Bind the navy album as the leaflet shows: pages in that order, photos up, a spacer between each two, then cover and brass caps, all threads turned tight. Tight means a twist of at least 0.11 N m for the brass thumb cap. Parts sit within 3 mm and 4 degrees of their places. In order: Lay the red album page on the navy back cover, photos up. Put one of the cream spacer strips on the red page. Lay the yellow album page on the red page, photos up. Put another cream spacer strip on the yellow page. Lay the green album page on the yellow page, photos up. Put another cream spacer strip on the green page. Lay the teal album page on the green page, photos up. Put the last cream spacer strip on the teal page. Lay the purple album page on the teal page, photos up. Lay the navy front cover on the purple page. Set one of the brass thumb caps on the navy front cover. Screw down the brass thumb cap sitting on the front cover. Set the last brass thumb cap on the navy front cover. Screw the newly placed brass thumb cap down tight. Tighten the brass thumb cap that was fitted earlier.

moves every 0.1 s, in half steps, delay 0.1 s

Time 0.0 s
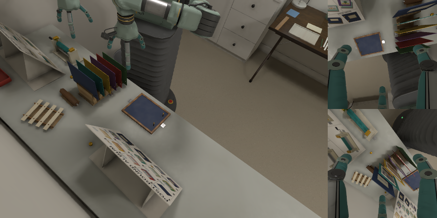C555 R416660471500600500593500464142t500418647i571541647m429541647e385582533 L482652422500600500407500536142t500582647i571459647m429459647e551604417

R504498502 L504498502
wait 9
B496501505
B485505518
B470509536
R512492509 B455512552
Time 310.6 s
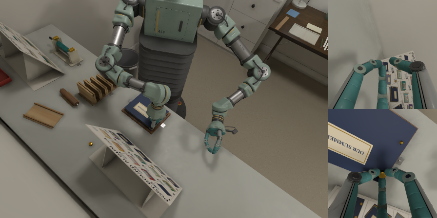C555 R518732387499600500576501435014t500485647i513507646m486507647e460676425 L587723347472508404515402487012t500527647i508496647m495497645e651683443

R498498502500454500500t500497500i503502500m497502500
R498498502500422500500t500496500i504503500m497503500
R498498502500388498500t500496500m496503499
R498498502500362498500m497503499
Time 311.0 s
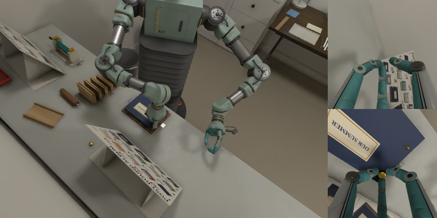C555 R519732387499600500591501459021t500481647i516509646m483509647e459674424 L587723347472508404515402487012t500527647i508496647m495497645e651683443

R498496502500350500500m499502500
R498496504500346500500i501500500m500501500
R498496504502344500500
R498498502502344500500
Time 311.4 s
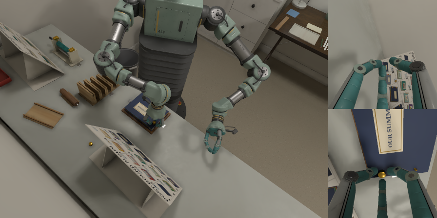C555 R519732387499600500594501535026t500479647i517510646m481511647e458669423 L587723347472508404515402487012t500527647i508496647m495497645e651683443

R498498502502342500500
R498496502500342500500
R498496502500342500500
R498496504500342498500
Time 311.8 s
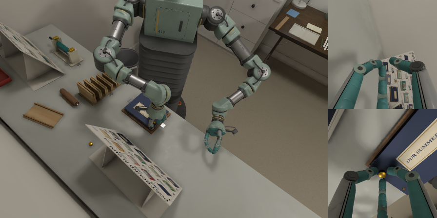C555 R519732387499600500537500593026t500479647i518510646m481511647e459662422 L587723347472508404515402487012t500527647i508496647m495497645e651683443

R498496502500342500500
R498498502502342500500
R498498502500342500500e508478496
R498498502502344500500
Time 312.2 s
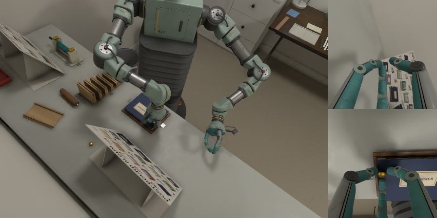C555 R518732387499600500456500590026t500479647i518510646m481511647e459656421 L587723347472508404515402487012t500527647i508496647m495497645e651683443

R498498504500344500500
R500498504502342500500
R498496502500342500500
R498496502502342498500
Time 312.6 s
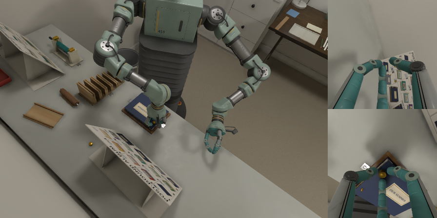C555 R518732387499600500408499538026t500479647i518510646m481511647e460653420 L587723347472508404515402487012t500527647i508496647m495497645e651682443

R498496502502342498500
R498498502502342500500
R498498502500342500500
R498496502500342500500
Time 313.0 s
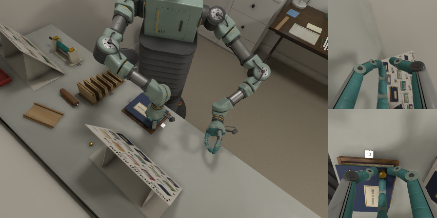C555 R518732387499600500415500448026t500479647i518510646m481511647e461649420 L587723347472508404515402487012t500527647i508496647m495497645e650683443

R498496504500342498500
R500496504502342500500
R498498502500346500500
R500498502500364500500
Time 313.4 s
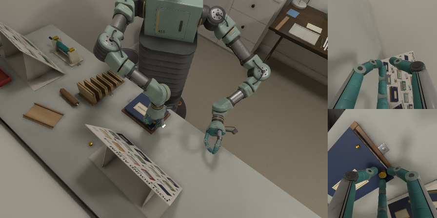C555 R518732387499600500482500402026t500479647i518510646m481511647e462645420 L587723347472508404515402487012t500527647i508496647m495497645e650683443

R498498502500388500500
R498496502500426500500
hold
hold
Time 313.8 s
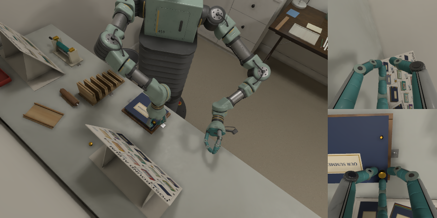C555 R518732386499600500538500407026t500479647i518510646m481511647e464643420 L587723347472508404515402487012t500527647i508496647m495497645e651683443

R498498504
R498498504500498500500
hold
hold
R500498502500508500500t500504500i497498500m503498500
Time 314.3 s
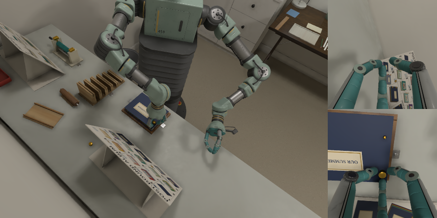C555 R518732387499600500542500409026t500479647i518510646m481511647e464643420 L587723347472508404515402487012t500527647i508496647m495497645e651683443

R500498502500518500500t500505500i496498500m504497500
R500498502500530500500t500505500i496498500
R498498504500546500500t500505500i496497500m504497500
R498496504500578500500t500505500i496497500m505498500e496518500
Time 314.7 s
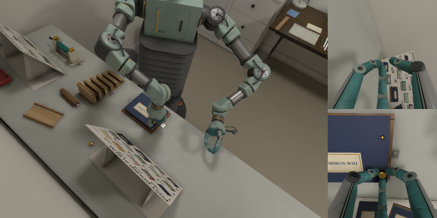C555 R519732387499600500536500407018t500484647i515509647m484509647e464643420 L587723347472508404515402487012t500527647i508496647m495497645e651683443

R498496504500612500500t500500499i496497500m505498500
R498498502498638500500t500503498i496498498m504497498
R498498502498650500500t500507496i490496494m508493494
R498498504498656500500t500512495i485494491m513490491
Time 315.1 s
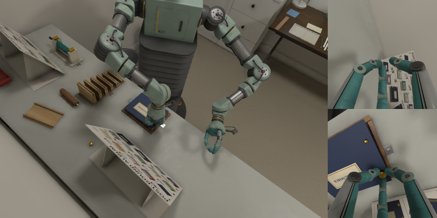C555 R518732387499600500487500401015t500485647i514506648m487509648e463645420 L587723347472508404515402487012t500527647i508496647m495497645e651683443

R498498504498658500500
R498496504498658500500m512490492
R498496502498658500500
R498496504498658500500i486495492
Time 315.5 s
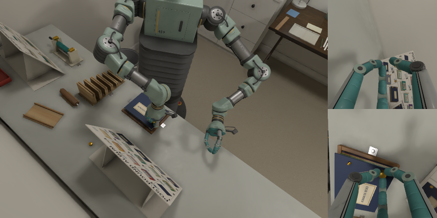C555 R518732387499600500418499442013t500487646i513506646m487508646e461648420 L587723347472508404515402487012t500527647i508496647m495497645e651683443

R498496504498658500500
R498496504498658500500
R500498504498658500500
R498496504500658500500i485496492m511490492
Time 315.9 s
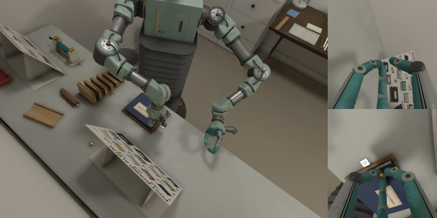C555 R518732386499600500402499521013t500487646i513506646m487508646e460651420 L587723347472508404515402487012t500527647i508496647m495497645e651683443

R500496504500658500500e496536504
R500496504500658500500
R500496504498658500500
R500496504498658500500
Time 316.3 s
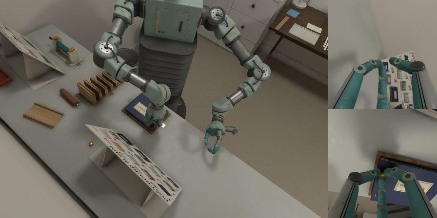C555 R518732386499600500442499581013t500486646i512507646m487508646e459656421 L587723347472508404515402487012t500527647i508496647m495497645e651683443

R500496504498658500500
R502496504498658500500
R502496504500658500500
R502496504500656500500
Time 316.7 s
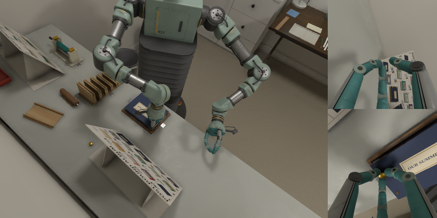C555 R518732386499600500521500598013t500486646i512507646m487507646e458661422 L587723347472508404515402487012t500527647i508496647m495497645e651683443

R502496504500654500500
R502496502498634500500e504540508
R500496502498612500500i486496493m512490492
R500496502498594500500
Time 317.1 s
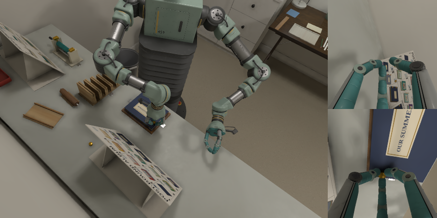C555 R518732387499600500590501543013t500486647i512507646m486507646e458666422 L587723347472508404515402487012t500527647i508496647m495497645e651683443

R500496502498584500500
R500496502500580500500
R500496502500578498500
R500496502500578498500
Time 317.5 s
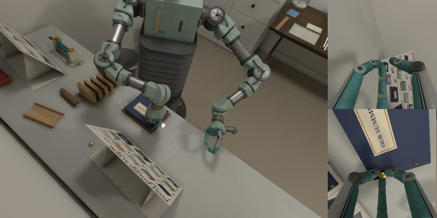C555 R518732387499600500600501496013t500486647i512507646m486507646e458670423 L587723347472508404515402487012t500527647i508496647m495497645e651683443

R500496502498578500500
R500496502498578500500
R500496502498576500500
R498496502500558500500
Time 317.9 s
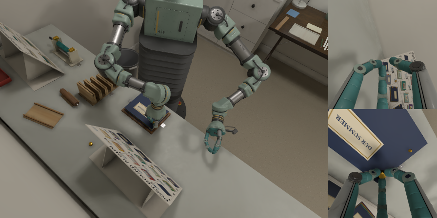C555 R518732387499600500590501456013t500486647i512507646m486507646e459674424 L587723347472508404515402487012t500527647i508496647m495497645e651683443

R498496502500536500500
R498496502500518500500
hold
hold
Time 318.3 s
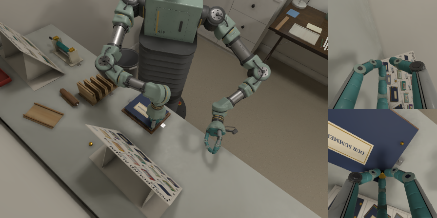C555 R518732387499600500576501435013t500486647i512507646m486507646e459675425 L587723347472508404515402487012t500527647i508496647m495497645e651683443

Ri488495494m513491492
hold
hold
R500496502500492500500t500505497i494498497m507495496
R500496502500482500500t500499500i499500500m500499500
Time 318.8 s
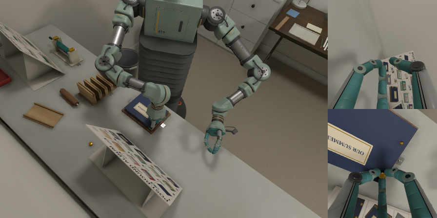C555 R518732387499600500575501434013t500487646i512507646m486507646e459676425 L587723347472508404515402487012t500527647i508496647m495497645e651683443

R500496502500470500500t500498500i501501500m499500500
R498496502500454500500t500498500i503502500m498501500
R498496502500422498500t500497500i504502500m497502500
R498496502500388498500t500497500
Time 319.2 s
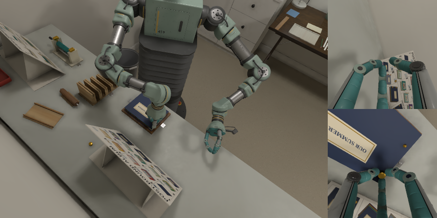C555 R519732387499600500585501448018t500483647i513508646m484508647e459674424 L587723347472508404515402487012t500527647i508496647m495497645e651683443

R498498502500362500500t500497500m499501500
R498498504500350500500i502501500
R498498502500346500500t500498500m500501500
R498496504500344500500i502501500
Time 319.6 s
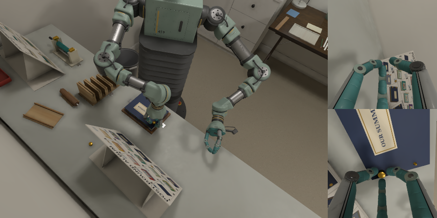C555 R519732387499600500599501515023t500480647i516510646m482509647e458669423 L587723347472508404515402487012t500527647i508496647m495497645e651683443

R498496502500342500500
R498496502500342500500
R498498502502342500500
R498498502502344500500
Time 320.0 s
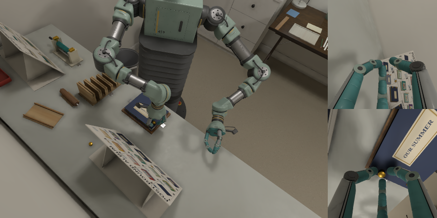C555 R519732387499600500556501583026t500479647i518511646m482510647e458663422 L587723347472508404515402487012t500527647i508496647m495497645e651683443

R498498502502344500500
R498496504502342500500e506474496
R498496504500342500500
R498496504500342498500
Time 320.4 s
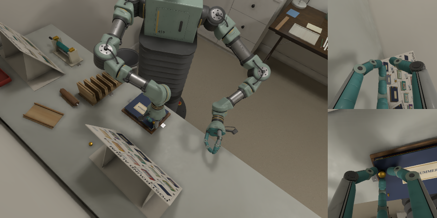C555 R518732387499600500476500597026t500479647i518511646m482510647e459657421 L587723347472508404515402487012t500527647i508496647m495497645e651683443

R498498502500342498500
R498498502502342500500
R500498502500342500500
R500496502500342500500
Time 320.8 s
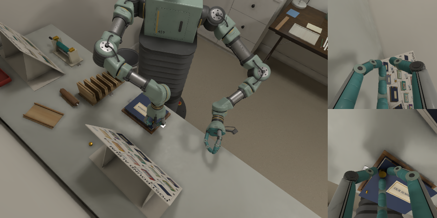C555 R518732387499600500412499547026t500479647i518511646m482510647e460653420 L587723347472508404515402487012t500527647i508496647m495497645e651683443

R498496502500342500500
R498496502502344500500
R498498502502344500500
R498498502502342500500
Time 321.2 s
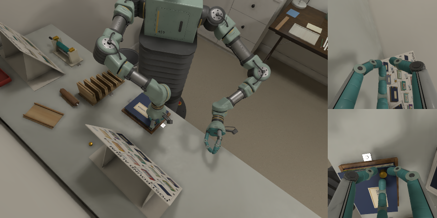C555 R518732387499600500406499467026t500479647i518511646m482510647e461649420 L587723347472508404515402487012t500527647i508496647m495497645e651683443

R498498504500342498500
R498498504500348498500
R498496504500380500500
R498496502500418500500
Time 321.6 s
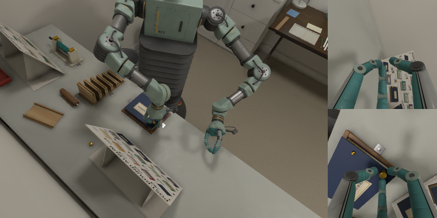C555 R518732387500600500460500408026t500479647i518511646m482510647e462646420 L587723347472508404515402487012t500527647i508496647m495497645e651683443

R500496502500456500500
hold
R498498502
hold
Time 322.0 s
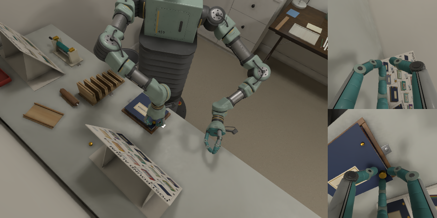C555 R519732387500600500486500401026t500479647i518511646m482510647e463645420 L587723347472508404515402487012t500527647i508496647m495497645e651683443

hold
hold
R498498502500508500500t500506500i497498501m505497500
R498498502500516500500
R498496502500530500500t500506500i496497500
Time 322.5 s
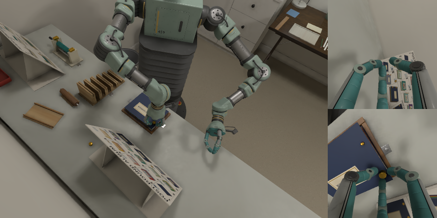C555 R518732387500600500486500401024t500480647i518511646m483510647e463645420 L587723347472508404515402487012t500527647i508496647m495497645e651683443

R498496504500542500500t500506500i495497500m505497500
R498496504500556500500t500504500i495497500m501500500
R498498504500566500500t500502499i499499499m502499499
R498498502498572500500t500505497i493496496m507495496
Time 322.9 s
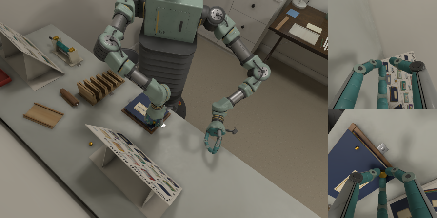C555 R518732387500600500463500407015t500486648i514508648m486509648e463645420 L587723347472508404515402487012t500527647i508496647m495497645e651683443

R498498502498576500500t500508495i489494493m511492493e496520500
R498498502498578500500i488496494
R498498502500580500500t500508496
R498496502500580500500m509493495
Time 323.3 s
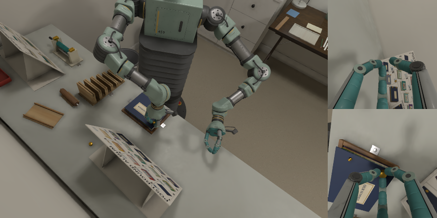C555 R518732387500600500430500429013t500487646i514506646m488508646e462647420 L587723347472508404515402487012t500527647i508496647m495497645e651683443

R498496502500578500500
R498496504500578500500
R498496504500578500500
R498496504498580500500
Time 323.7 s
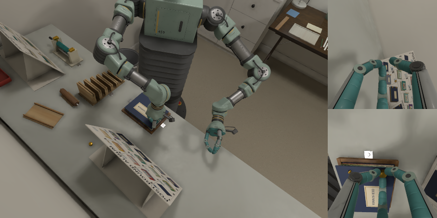C555 R518732387499600500407500464013t500487646i514506646m488508646e461649420 L587723347472508404515402487012t500527647i508496647m495497645e651683443

R500496502498580500500i488498495m509492495
R500496502498580500500
R500496504500578500500
R498496504500578500500
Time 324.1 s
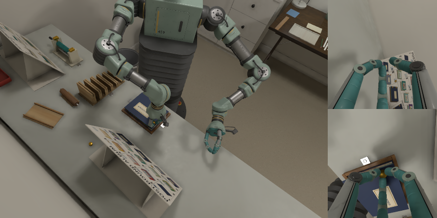C555 R518732386499600500400499505013t500487646i514507646m488508647e460650420 L587723347472508404515402487012t500527647i508496647m495497645e651683443

R498496504500578500500
R498496504500580500500
R498496502500580500500
R498496502498580500500i487499495m508491495
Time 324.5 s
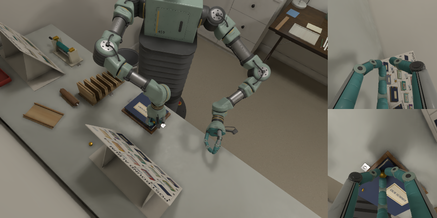C555 R518732387499600500411499545013t500487646i514507646m488508647e460652420 L587723347472508404515402487012t500527647i508496647m495497645e651683443

R498498502498576500500
R498498504498564500500i486498494m509490494
R498498504500548500500t500509496i485497493m511490493
R498496504500536500500t500510495i484497492m512489492
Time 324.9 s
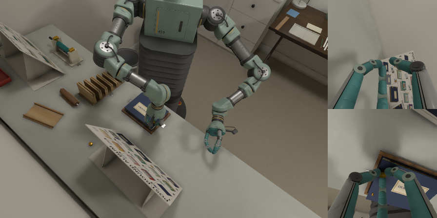C555 R518732386499600500434500575013t500487646i513507647m488508647e459654421 L587723347472508404515402487012t500527647i508496647m495497645e651683443

R498496504500530500500t500511495
R500496504500528500500i484497492m512489492
R498498502500494500500
hold
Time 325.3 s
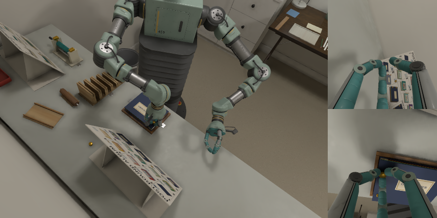C555 R518732386499600500447500585012t500487647i513507646m488508647e459655421 L587723347472508404515402487012t500527647i508496647m495497645e651683443

hold
hold
hold
R498496504500492500500t500506497i491498496m507494496
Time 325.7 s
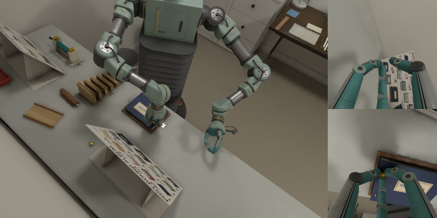C555 R518732386499600500441499581012t500487647i512507646m487507647e459655421 L587723347472508404515402487012t500527647i508496647m495497645e651683443

R500496504500482500500t500501500i499500500m501499500
R500496504500470500500t500499500i501501500m499501500
R500496504500462500500t500497500i502501500m498501500
R498496504500466500500t500496499i503502499m497502499
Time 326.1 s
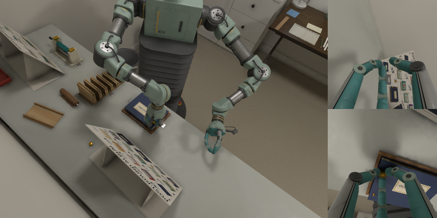C555 R518732386499600500433499575016t500485647i514508647m486508647e460654420 L587723347472508404515402487012t500527647i508496647m495497645e651683443

R498496504500476500500t500494500i504503500m496503500
Rm497502500
Ri502501500
hold
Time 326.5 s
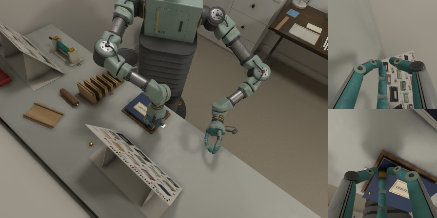C555 R518732387499600500424499565025t500480647i518511647m482510647e460653420 L587723347472508404515402487012t500527647i508496647m495497645e651683443

hold
Rt500505500i497498501m504498500
Rt500506500m505497500
Rt500506499i496498500
Rt500506500i495497500m505497500
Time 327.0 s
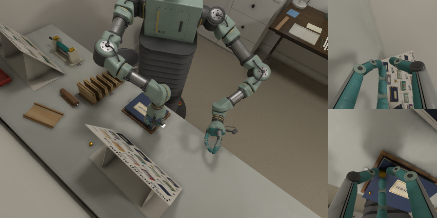C555 R518732387499600500424499565019t500484647i516509647m485508647e460653420 L587723347472508404515402487012t500527647i508496647m495497645e651683443

Rt500501500i495497500m505497500
Rt500501499i498499499m502499499
Rt500506496i492495495m508495495
Rt500512494i486492491m515492491
R500498502500502498500t500515492i482490488m518490488
